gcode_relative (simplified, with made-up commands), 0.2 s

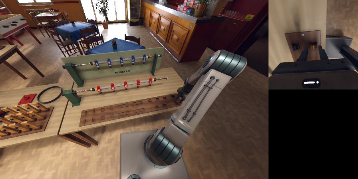R 432 -318 62, 0 0 -100, -99 -13 0, 37. Base. Camera 1 143 765, 65 -6 -76, -9 -100 0

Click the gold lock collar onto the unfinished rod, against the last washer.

G91 G1 X-0.2 Y0.3 Z-10.8 A0.0 B0.0 C0.0 S32.0
